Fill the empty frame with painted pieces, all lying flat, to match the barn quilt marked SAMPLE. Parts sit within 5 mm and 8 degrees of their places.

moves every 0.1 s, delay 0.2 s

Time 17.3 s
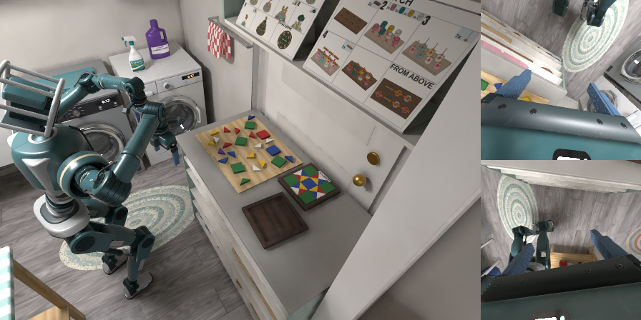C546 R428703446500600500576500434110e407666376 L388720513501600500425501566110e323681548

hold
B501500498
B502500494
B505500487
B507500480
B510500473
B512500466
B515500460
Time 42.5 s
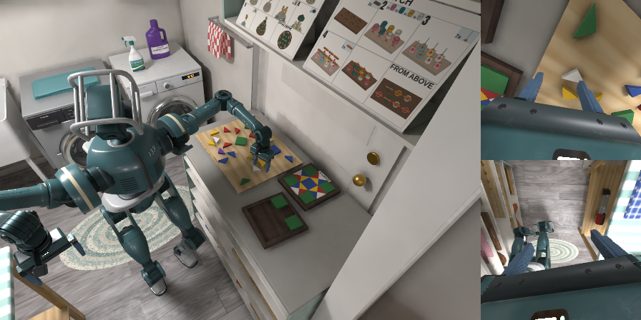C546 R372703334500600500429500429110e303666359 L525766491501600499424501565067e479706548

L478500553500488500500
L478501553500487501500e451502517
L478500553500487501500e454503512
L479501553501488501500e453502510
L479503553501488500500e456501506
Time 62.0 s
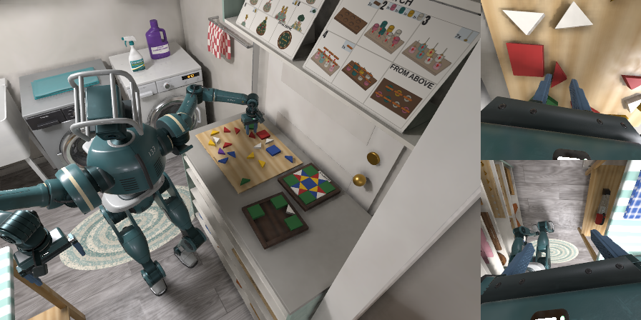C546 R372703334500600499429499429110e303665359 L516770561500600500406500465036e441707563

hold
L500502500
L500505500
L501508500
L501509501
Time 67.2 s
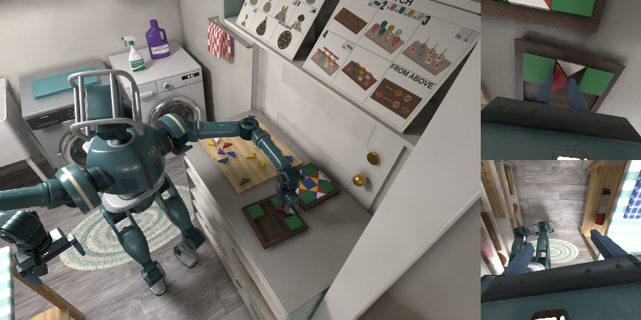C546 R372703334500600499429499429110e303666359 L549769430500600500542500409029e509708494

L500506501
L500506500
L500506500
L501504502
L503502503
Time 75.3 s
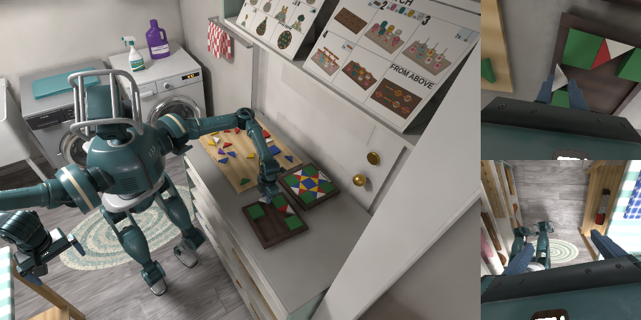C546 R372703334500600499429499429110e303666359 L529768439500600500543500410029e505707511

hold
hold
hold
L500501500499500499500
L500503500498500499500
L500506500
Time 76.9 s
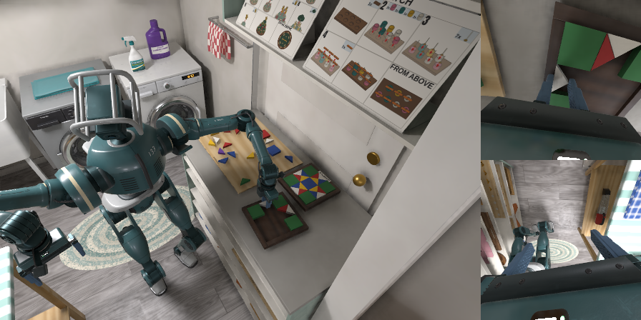C546 R372703334500600500429500429110e303666359 L529773438501600499542498409029e505709510

hold
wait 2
L500495500
L500490502500500500509
L499487510500502500500
L498487521500504500516
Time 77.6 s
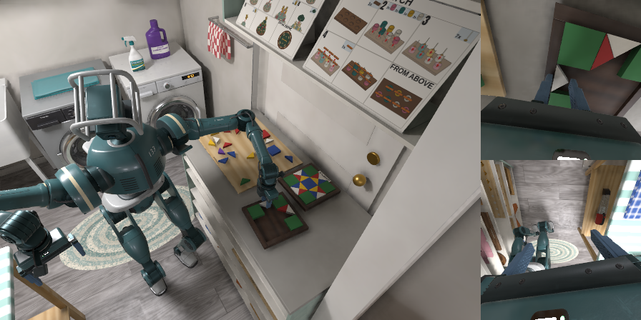C546 R372703334500600500429500429110e303666359 L529772438501600498542498409033e505709510

L497488535500505500500
L495489545500506500508
L494493552500506501500
L494498554501506501509
L495501556501506500500
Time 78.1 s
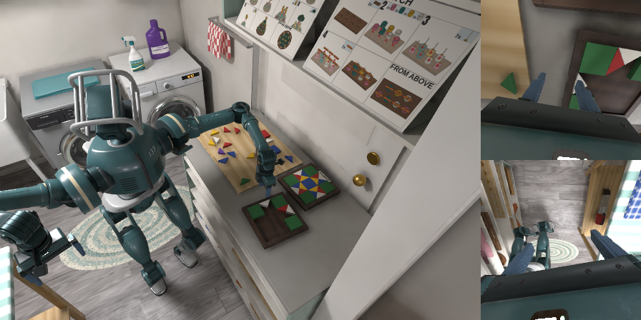C546 R372703334500600500429500429110e303666359 L527766454501600498534498406058e500707523

L495500555500506500500
L494500555500506501500
L494500555501507501500e464500532
L495500555501507500500e463501529
L495500555500506500500e462501526
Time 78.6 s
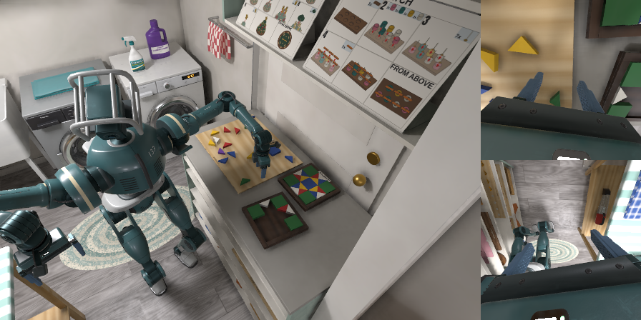C546 R372703334500600500429500429110e303666359 L525766484500600499524499403067e483706544

L495500556500506500500e462500522
L494501556500506500500e463500518
L495500555501506500500e465499515
L495500555501506500500e468499512
L495500555500506500500e471499509
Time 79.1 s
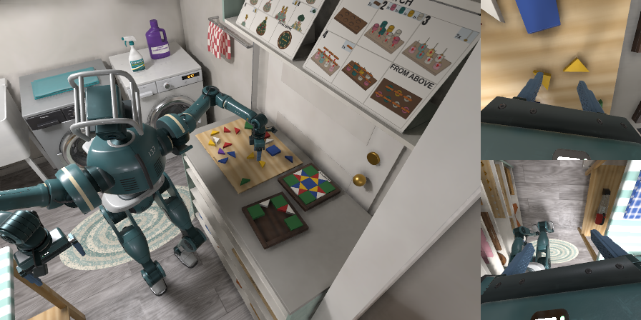C546 R372703334500600500429500429110e303666359 L522766513501600499512499401067e463706557

L494500555500506500500e474498507
L494500555500507500500e477500506
L495500555500507500500e481501504
L495500555501506500500e485501503
L495501555501506500500
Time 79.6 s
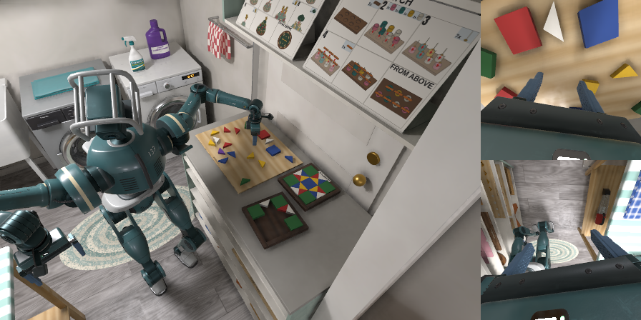C546 R372703334500600500429500429110e303666359 L519766543501600499500499400067e447705562

L495501555500506500500
L495503554500507500500
L495506550501507500500e500503501
L496509543501506500500e503507499
L497509531501505500500
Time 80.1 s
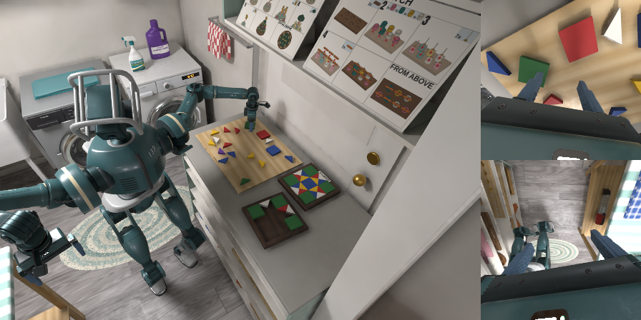C546 R372703334500600500429500429110e303666359 L517767572500600499489499401067e442705563

L498508521501504500500
L500505510
hold
L500500500
hold
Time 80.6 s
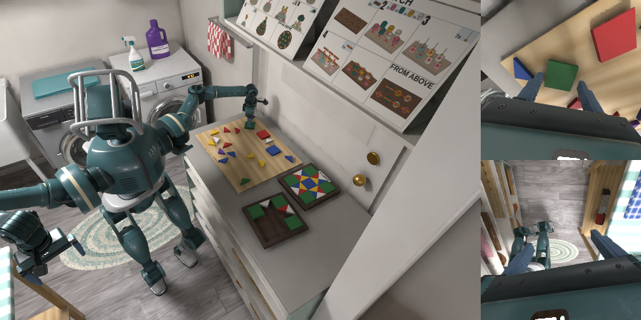C546 R372703334500600500429500429110e303666359 L516770584500600500482500402067e444708563

hold
hold
L500503500500501500500
L500507501
L500510501
L500509500
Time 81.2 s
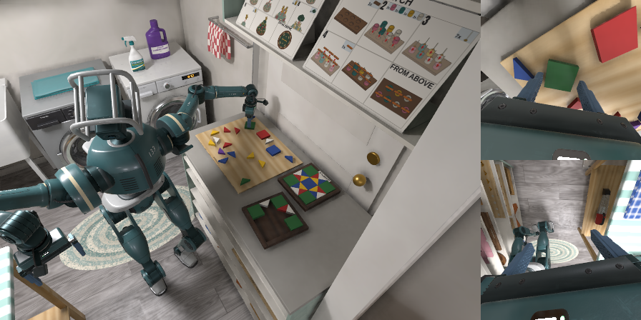C546 R372703334500600500429500429110e303666359 L515771584500600500481500402067e444708563

L500506500
hold
hold
L500500500500500500490
hold
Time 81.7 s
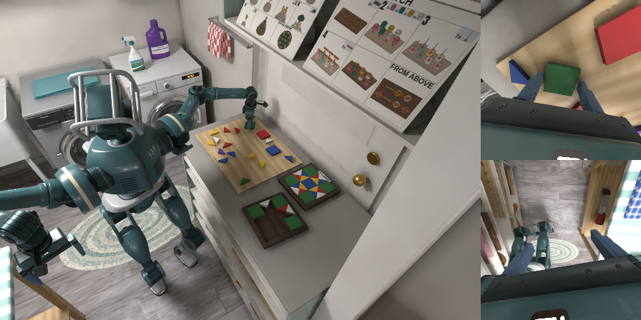C546 R372703334500600500429500429110e303666359 L515774584500600500481500402067e444709562

hold
hold
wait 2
L500492500
L500484498
L501481490500498500500
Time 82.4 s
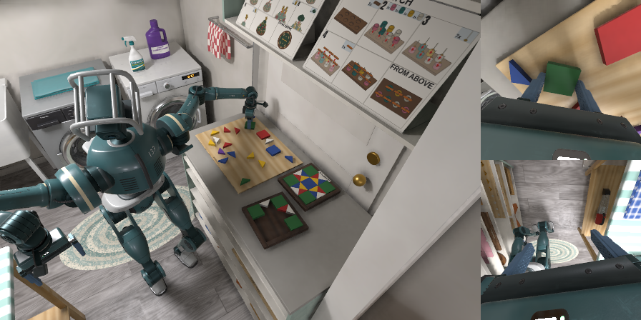C546 R372703334500600499429500429110e303666359 L515774584500600500481500402059e444709562

L502483479500497500500
L503485465500496500500e494497501
L504488454500495500500
L505493448500495500500
L504498445499495500500
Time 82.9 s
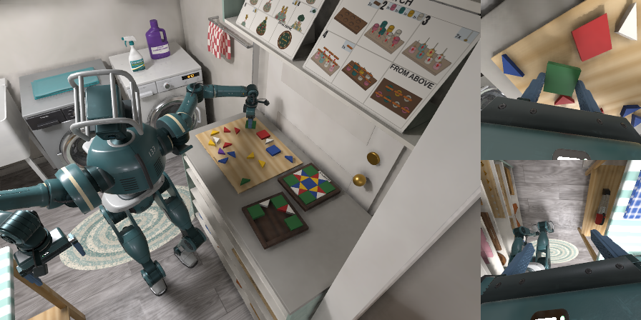C546 R372703334500600499429499429110e303666359 L516765573501600500486500401059e442705563

L505500444499495500500e508501499
L505500444500495500500e513503498
L505500444500495500500e517502497
L504500444500494500500e520501496
L505500444499494500500
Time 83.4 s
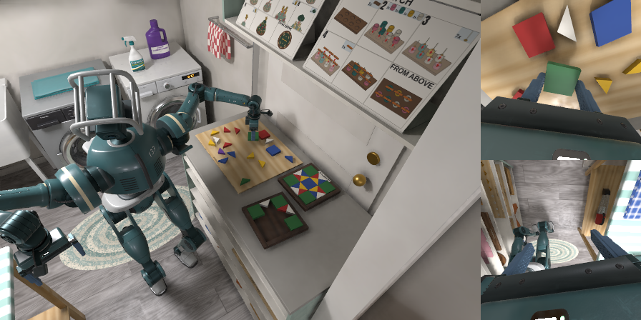C546 R372703334500600499429499429110e303666359 L519764544501600501495501400059e445705562

L505500444499495500500
L505500444500495501500
L505500444500495500500
L505500444500495500500e536504485
L505500445500495500500
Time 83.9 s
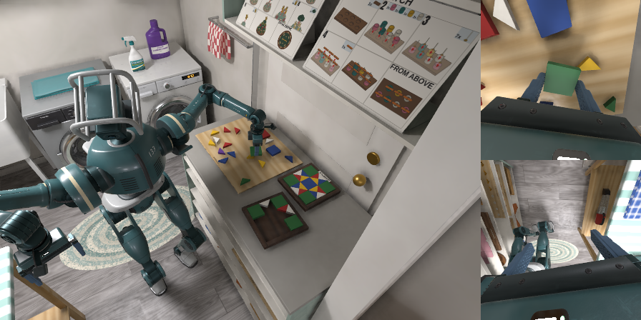C546 R372703334500600499429499429110e303666359 L521764514500600501505501400059e458704559

L505500445500495500500
L505500444499495500500
L505500444499495500500
L505500444500495500500
L505500444500495499500
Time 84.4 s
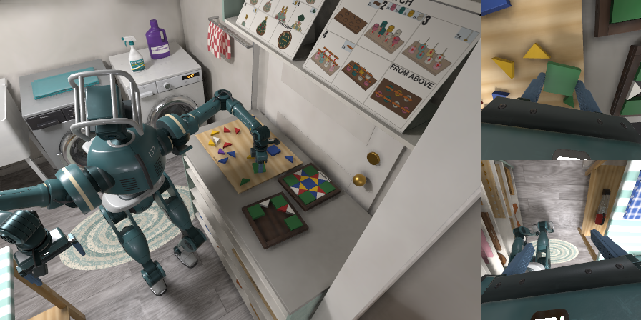C546 R372703334500600499429499429110e303666359 L524764485500600500514500401059e478706548

L505499444500495499500
L505499445500494500500
L505500444500495500500e529499455
L505500444499495500500e525498453
L505499444499495499500e521499451
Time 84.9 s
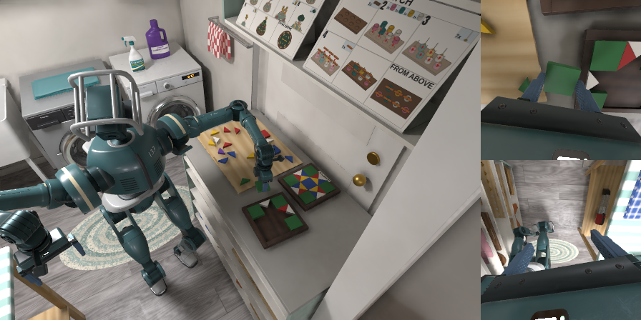C546 R372703334500600499429499429110e303666359 L526764455500600501524501403059e497707527

L505500444500495499500e517502450
L505500444500495499500e514500447
L505502444500495500500
L505503445499495500500
L504506450499495499500
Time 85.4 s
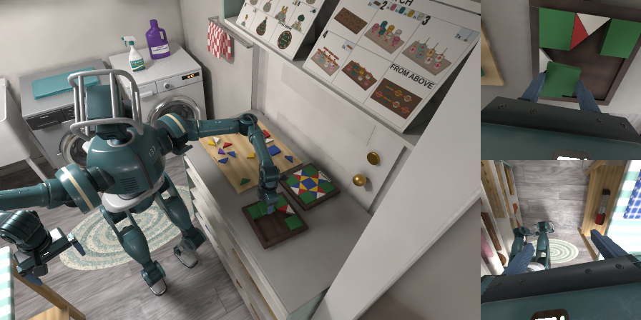C546 R372703334500600499429499429110e303665359 L528764425500600501533500406059e508707500

L504508457500495499500
L503509469500496499500
L502507480499497500500
L501504491499498500500
L501501497
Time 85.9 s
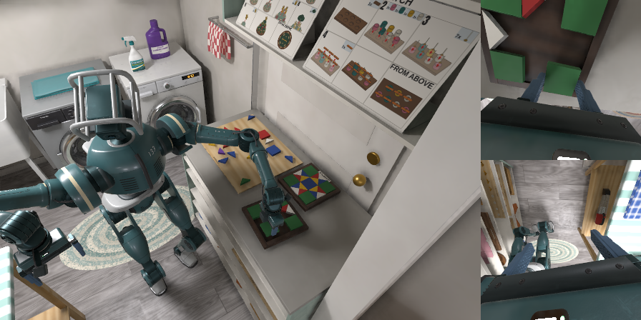C546 R372703334500600499429499429110e303666359 L530768403500600501541500409059e509709476

hold
L500500500
hold
L500502500
L500505500499500500500
L499508500
L499510500
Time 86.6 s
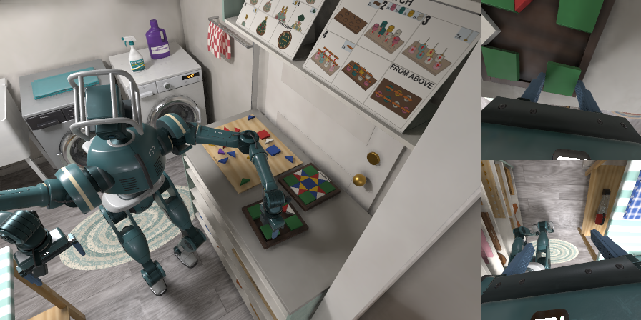C546 R372703334500600500429500429110e303666359 L530769401500600500542500409059e508709473

L500509500
L500507499
L500504498
L499502497
hold
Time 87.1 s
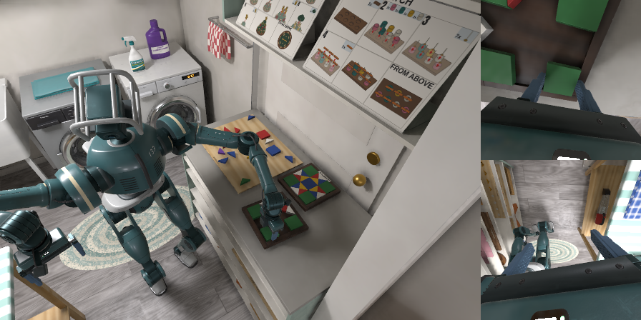C546 R372703334500600500429500429110e303666359 L530773401500600499542499409059e508711474

hold
L499500499
hold
L499500499
L499500499
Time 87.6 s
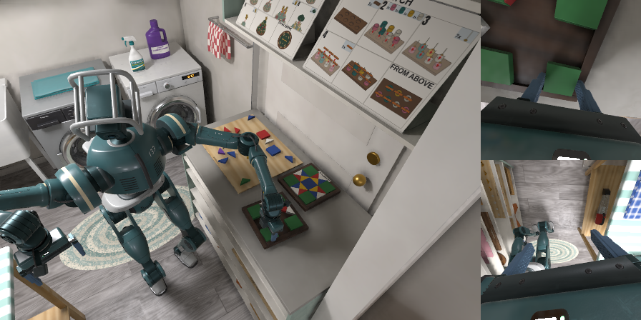C546 R372703334500600499429499429110e303666359 L530773400500600499542499409059e508712473

hold
hold
L499500499500500500504
hold
hold
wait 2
